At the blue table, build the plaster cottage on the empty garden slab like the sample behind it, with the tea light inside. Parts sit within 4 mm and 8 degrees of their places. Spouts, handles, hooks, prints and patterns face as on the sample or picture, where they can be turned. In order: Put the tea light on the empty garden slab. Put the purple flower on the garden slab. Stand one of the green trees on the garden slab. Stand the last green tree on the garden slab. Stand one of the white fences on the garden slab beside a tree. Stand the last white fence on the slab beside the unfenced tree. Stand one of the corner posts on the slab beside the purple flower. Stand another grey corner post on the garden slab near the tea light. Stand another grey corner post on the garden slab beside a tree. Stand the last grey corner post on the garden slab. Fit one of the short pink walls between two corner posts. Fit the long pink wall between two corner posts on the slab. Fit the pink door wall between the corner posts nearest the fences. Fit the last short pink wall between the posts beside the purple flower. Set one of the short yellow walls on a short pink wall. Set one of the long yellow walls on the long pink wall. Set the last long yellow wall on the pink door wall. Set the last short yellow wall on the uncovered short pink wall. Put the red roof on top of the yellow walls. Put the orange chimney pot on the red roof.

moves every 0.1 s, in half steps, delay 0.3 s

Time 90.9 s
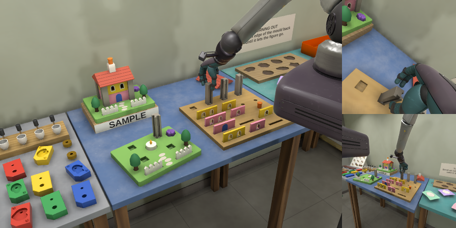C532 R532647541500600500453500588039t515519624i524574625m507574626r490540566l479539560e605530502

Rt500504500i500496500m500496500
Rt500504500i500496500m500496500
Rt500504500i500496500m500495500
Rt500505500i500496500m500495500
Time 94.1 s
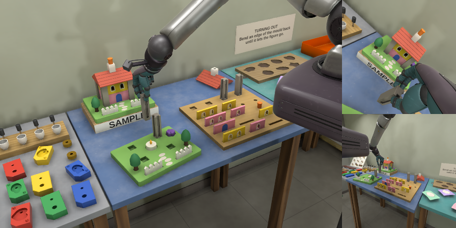C532 R470635499501600500445500583018t515530624i524563625m506562625r490543557l478541552e556527491

R467518399
R476528421e451534469
R487530450
R493528476
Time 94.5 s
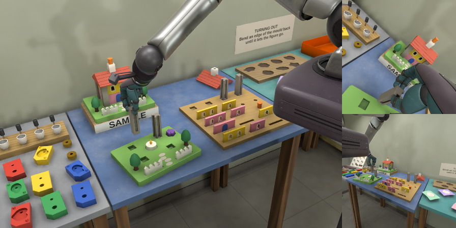C532 R461635475500600500442500581018t515530624i524563625m506562625r490543557l478541552e545529484

R500516494
hold
hold
hold
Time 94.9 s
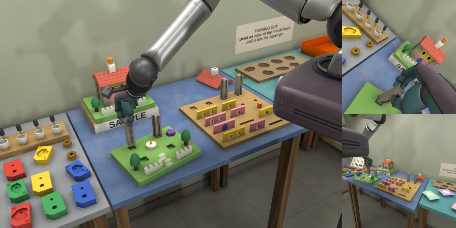C532 R458640467501600501441500581018t515530624i524563625m506562625r490543557l478541552e538534480

hold
R502498500
hold
R502498502
hold
R504498502
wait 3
R504500498500490502500
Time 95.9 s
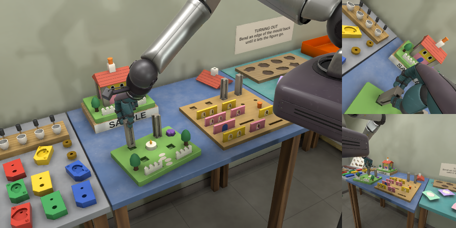C532 R458641467500600500441500581018t515530624i524563625m506562625r490543557l478541552e538535480

R506504498500482504500
R508506500500482504500
R506506500
R504508500
R502508500
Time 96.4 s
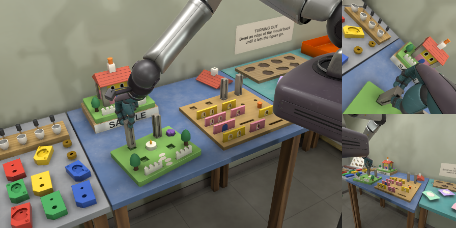C532 R459642467499600500437499577018t515530624i524563625m506562625r490543557l478541552e539534481

R502510500
R502510500
R504512500
R502512500
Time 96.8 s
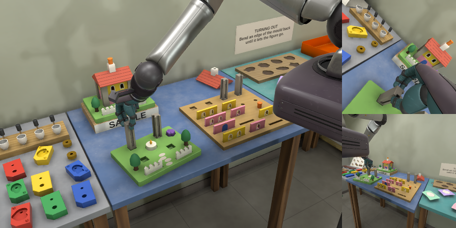C532 R459643467499600500434499575018t515530624i524563625m506562625r490543557l478541552e540535481

R502512500
R502510500
R502506500t499507499i499496499
hold
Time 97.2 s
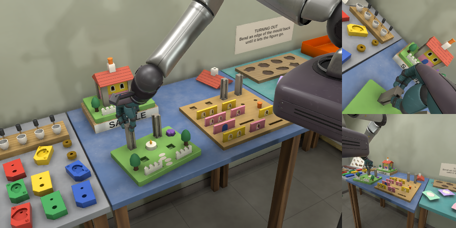C532 R459646467499600500434499576018t515530624i524563625m506562625r490543557l478541552e539536481

hold
hold
Rt500505498i500498499m500497499
Rt500502500i500499500m500499500
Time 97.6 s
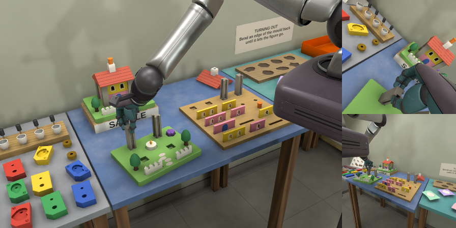C532 R459647467499600500434499576018t514530625i523563625m506562625r490543557l478541552e538537481

Rt500499500i500501500m500501500
Rt500497500i500503500m500503500
Rt500495500i500506500m500505500
Rt500490499i500510500m500511500r500500503l500500502
Rt501493500i500507500r500498506l501498505
Rl500499504
Rr500500503
Rr500500502l500500502
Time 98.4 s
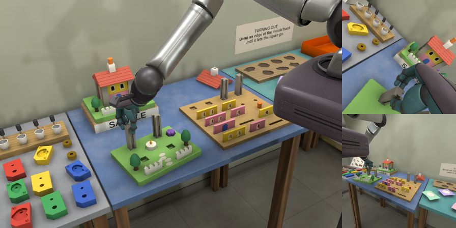C532 R459647467499600500434499576030t514523625i523570625m506568625r490543558l478541552e538538481

R502496500t500501500r500500502
R502490500
R504480502r500500502l500500501
R514466510r500499501
R527454521502502500500r500499501
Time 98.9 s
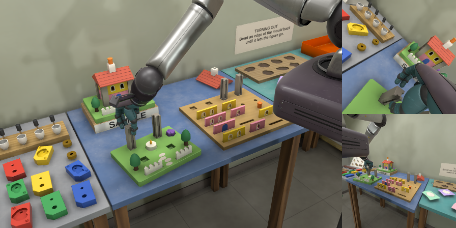C532 R459647467499600500434499576039t515519625i523573625m506574625r490541564l478540557e538538481

R551454541500504500500l501499501e549458529
R574462562500506500500e567458540
R596474579500506500500e583460548
R606484587500506500500e589462546
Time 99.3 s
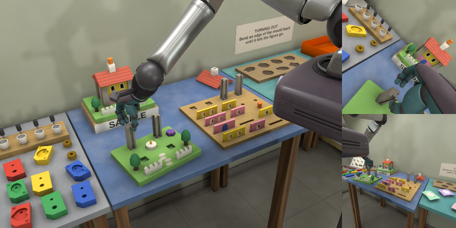C532 R460643469499600501435499576038t515520625i523573625m506574625r490540566l478540558e541534482

R611490591500506500500e595464543
R611494591500506498500e595470539
R611496591500506498500
R611498591500508498500
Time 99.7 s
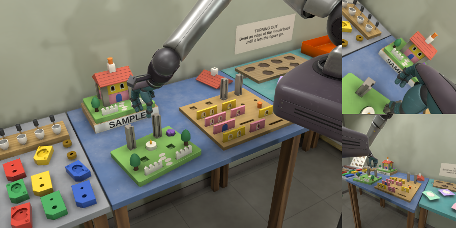C532 R471638478498600501437498577038t515520625i523573625m506574625r490540566l479539559e553527489

R613498591500508500500e597476523
R611498591500508500500e599478519
R611498593500506500500e598480515
R611498591500506500500e596482509
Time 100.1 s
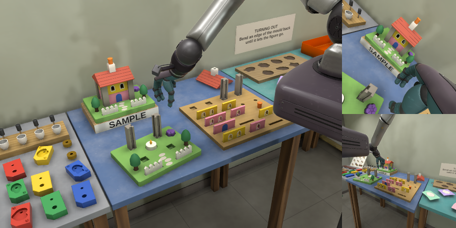C532 R492637495499600501440499580038t515520625i523573625m506574625r490540566l479539559e569522495

R611498591500506500500e592482505
R611498591500508500500e588486502
R611498591500508500500e584484498
R611498591500508498500e578486494
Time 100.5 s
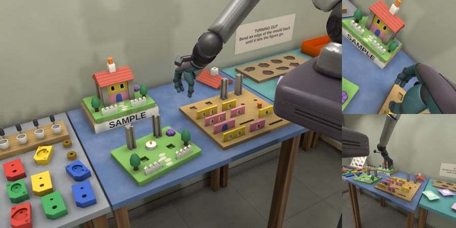C532 R509637511499600501443499582038t515520625i523573625m506574625r490540566l479539559e585518498

R611496591500506498500e572486490
R611496591500506500500e566486488
R609498591500506500500e558492490
R609500589500508500500e552496491
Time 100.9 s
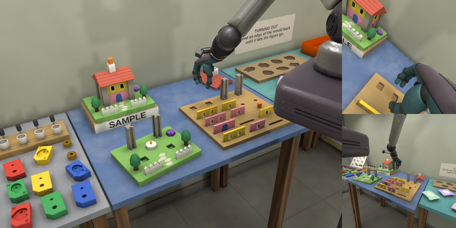C532 R528637526499600501447499585038t515520625i523573625m506574625r490540566l479539559e599515497

R604502587e544502493
R600506583500506500500e536506497
R592514575500506500500e530514501
R582524566500506500500e526526507
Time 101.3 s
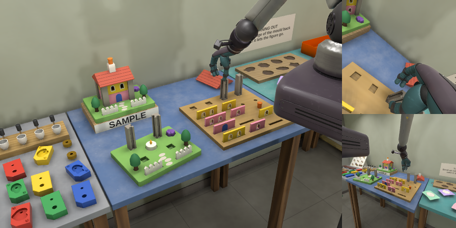C532 R546636541500600500450499587038t515520625i523573625m506574625r490540566l479539559e610514496

R559538546e524540513
R537546529e522548515
R516542512e518546515
R506534504e514538512
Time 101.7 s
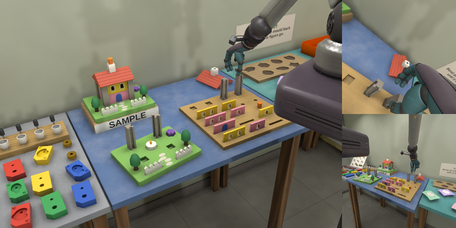C532 R560638553500600500452500588038t515520625i523573625m506574625r490540566l479539559e615516496

R502518500e508524508
Re504514504
R500502498
hold
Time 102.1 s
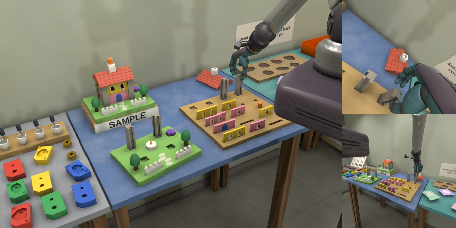C532 R566645558500600500453500589038t515520625i523573625m506574625r490540566l479539559e618523498

hold
hold
hold
hold
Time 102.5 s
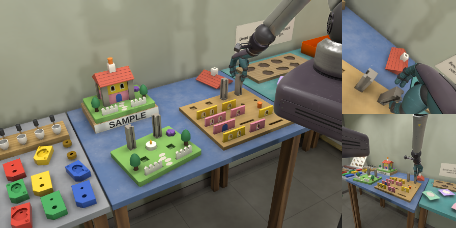C532 R566647559500600500454500589038t515520625i523573625m506574625r490540566l479539559e619525498

R500498496
hold
hold
R500498496
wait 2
Rt500506500i500496500m500495500
hold
Rt500506500i500496500m500495500
Rt500505500i500496500m500495500
Rt500505500i500496500m500495500
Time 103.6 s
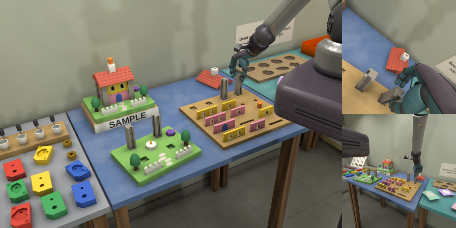C532 R566647558500600500454500589033t515523625i523571625m506571625r490540566l479539559e619525498

Rt500505500i500496500m500495500
Rt500505500i500496500m500495500
Rt500500499i500496500m500500499
R500498498t500505499i500499500m500498499
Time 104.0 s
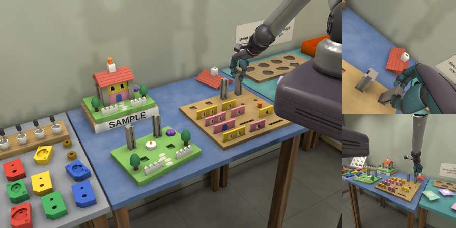C532 R566647558500600500454500589021t515529625i523566625m506565625r490540566l479539559e619525498

Rt500510497i500499499m500497498r500500497l500500498
R500494498
R500486498t501508498i499497499m500496499r500500497l501500497
R500470498i499496499r500500497
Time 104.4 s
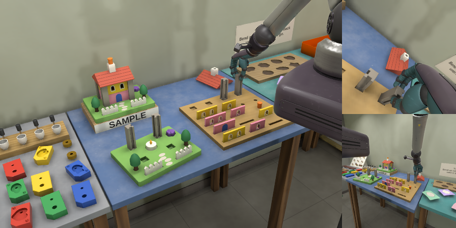C532 R566647558500600500454500589019t515530625i524565626m506564625r490540566l479539559e619525498

R500454496m500495499r500500497l501501498
R498432494r500500497l500500498
R494410490500498498500
R483392480500492498500r500501498l500501498
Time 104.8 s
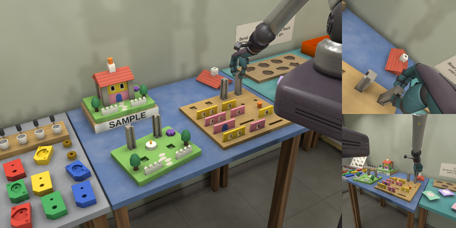C532 R566645558500600500453500589018t515532624i523565625m506564625r490540562l479539556e619523498

R473382467500486500500
R457390449500478500500
R442408430500470500500t500507498r499501499l500501499
R426438412500462500500
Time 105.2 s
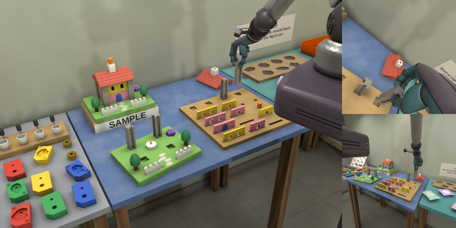C532 R564630557500600500451500587018t516531624i523565625m506563625r490540559l479540553e613510493

R415468400500456500500
R411494396498452500500
R411508394498452500500
R409516395500452500500
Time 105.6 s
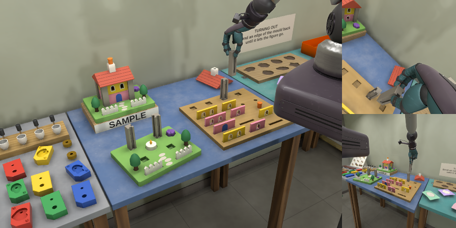C532 R554616545500600501437500578018t516531624i523565625m506563625r490541558l478541552e608496483

R409518393500452500500
R409520395500452502500
R409518395500452502500
R409520395500452502500
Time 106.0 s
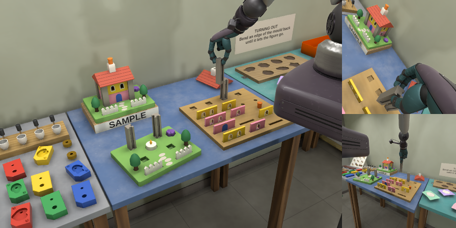C532 R539617528500600501418500558018t516531624i523565625m506563625r490541558l478541552e607495483

R409518395500452500500
R409520395498454500500t499505499i500497500m500497499r500501500
R409520395500454500500l500499501
R409520395500454500500r500500501
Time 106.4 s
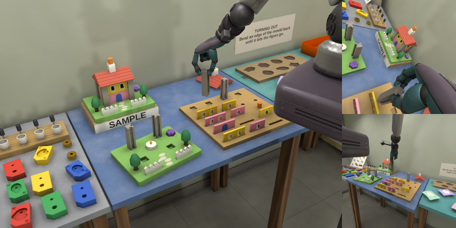C532 R526620513500600501407500536018t516531624i523565625m506563625r490541558l478541552e603499487

R411520394500452500500t500505499i500498499
R411518394500452500500
R411518394500452500500e404522495
R411518394500452502500e398524487
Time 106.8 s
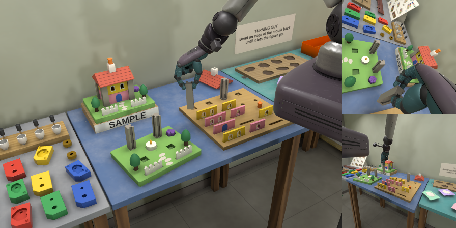C532 R509624494500600501400500507018t515531625i524565626m506563625r490542559l478540553e592502489

R409520395498454502500e395524481
R411520396498454502500e393528475
R413522398500454500500e395530469
R419524402500456500500e401534467
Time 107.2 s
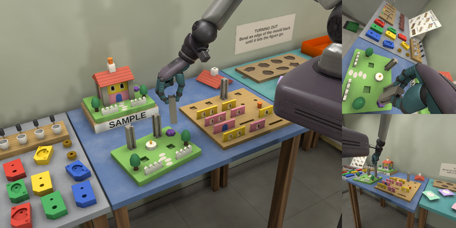C532 R493628477500600501402500479018t515530625i524565625m506563625r490542559l478540553e576506489

R425530410500460500500e405540465
R436534422500466500500
R450538439500472502500
R467538459500482502500t501506499r500500501l501500501
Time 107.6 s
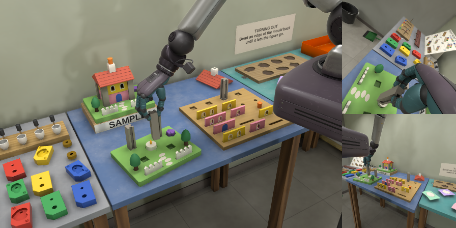C532 R480631462500600500409500457018t515530625i524565625m506563625r490542559l478540553e558510484

R483534478500490502500
R494524492
hold
hold
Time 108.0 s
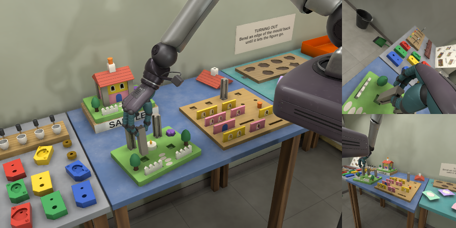C532 R470639451500600500419500442018t515531625i524565625m506563625r490542559l478540554e546517480

hold
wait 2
R504498500
R506498502
hold
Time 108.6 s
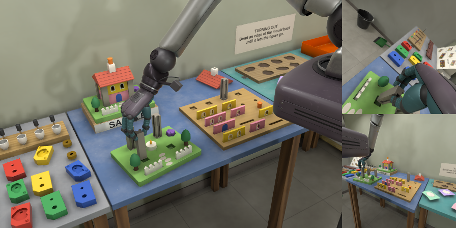C532 R470641450500600500419500441018t516531625i524565625m506563625r490542560l479540554e545521480

hold
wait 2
R504500500500494500500
R508502502500488502500
R510504502500484502500
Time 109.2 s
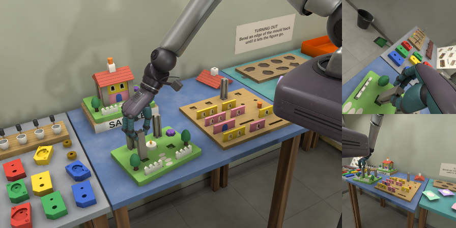C532 R470641450500600500419500441018t516531625i524565625m506563625r490542560l479540554e545521481

R510502502500484502500
R508502500500488502500
R506504500
R504504500
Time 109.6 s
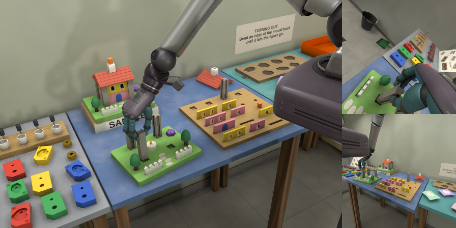C532 R471642451499600500423499436018t516531625i524565625m506563625r490542560l479540554e545522481

R502504502
R502504500
R502504500
R504506500
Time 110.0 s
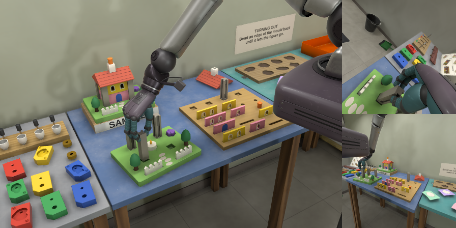C532 R471643451498600500426499433018t516531625i524565625m506563625r490542560l479540554e546523482

R504508500
R504510500
R502512500m500496498
R502512498t501507498i500497499r500500499l500500499
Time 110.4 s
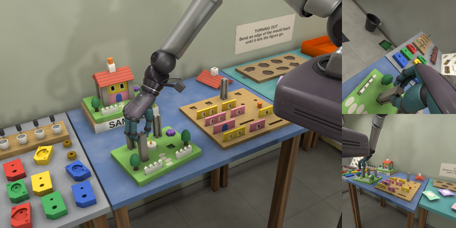C532 R471644451498600500426499433018t516531625i524565625m506563625r490542560l479540554e546524482

R502512498
Rr500501498l500501499
Rt500507498l500501499
hold
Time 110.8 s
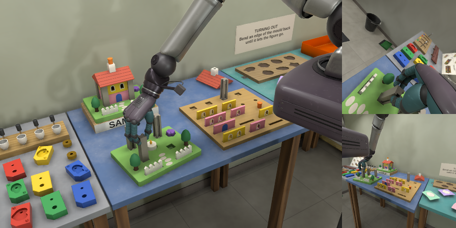C532 R471646450498600500426499433018t516531625i524565625m507563625r490542559l478540554e545526483

hold
Rt500504499i500498500m500498499
Rt500500501i500500501m500499500
Rt500498500i500502500m500502500
Rt500496500i500504500m500504500
Rt500489499i500510500m500511500r500500502l500500502
R502500500t499490499i500507500m500509500l501498503
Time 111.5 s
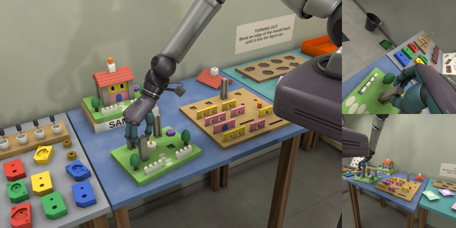C532 R471647450498600500426499433018t516531625i524565625m507563625r490542558l478541553e545527483

Rt499494500r500497504l500499502
Rt499499500r500498504l501498503
R504494500r500499505l501498503
R504486500l501499503
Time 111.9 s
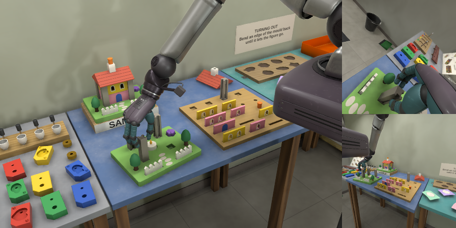C532 R471647450498600500426499433037t516521624i524573625m507572625r490542560l478541554e545527483

R506470502500502500500r500500502
R510452508500504500500r500500501
R523442523500512500500l500501501
R539442547500524500500
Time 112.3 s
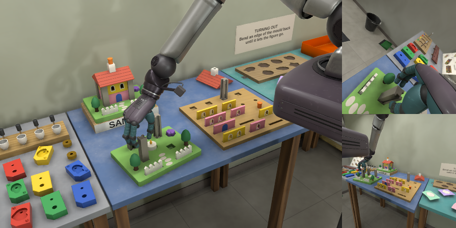C532 R471646450498600500426499433039t515520624i524574625m507574625r490540565l479538558e545527483

R556452568500536500500l500500501
R566466582500544500500
R572480588500546500500
R575492590500548500500
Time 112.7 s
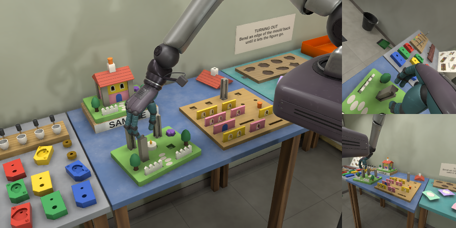C532 R474638454498600500422499438039t515520624i524574625m507574625r490540566l479539559e550519483

R575498592500548500500
R575500592500548500500
R575500592500548498500
R575500592500548498500
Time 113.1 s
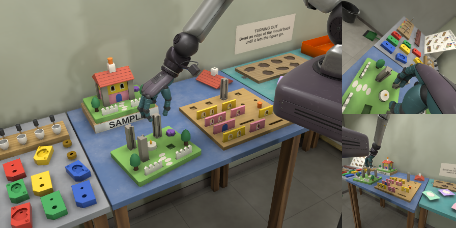C532 R485634468498600501409499460039t515520624i524574625m507574625r490540566l479539560e564514489

R575500590500550500500
R575502592500550500500
R575502590500550500500
R575502592500548500500
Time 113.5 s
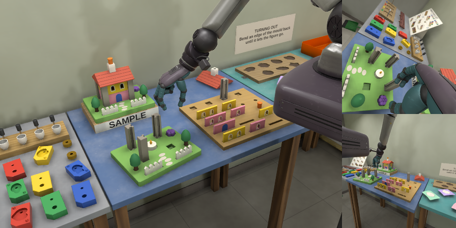C532 R497634483499600501401499486039t515520624i524574625m507574625r490540566l479539560e578513494

R575502592500548500500e570506508
R575502592500548500500e568506506
R575502590500548500500e560506502
R575500590500548500500e552504499
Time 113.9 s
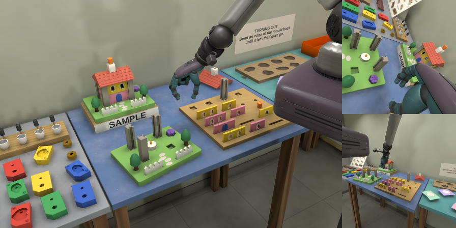C532 R509635499499600501401499515039t515520624i524574625m507574625r490540566l479539560e591514496

R573500590500550498500e546502497
R573500590500550498500e538502497
R573502592500550498500e532502497
R575502590502548500500e526500497
